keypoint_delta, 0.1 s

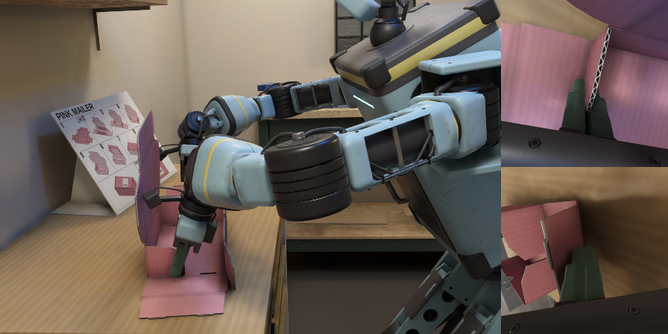R -172 408 1285, -5 71 -71, -12 70 71, 0. L -158 439 950, -37 93 8, -3 -10 99, 2. Base. Camera 457, -1 25 97, 100 4 0

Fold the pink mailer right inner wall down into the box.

R500487477504497496503503503 L498507500503500500503500509 B500500500
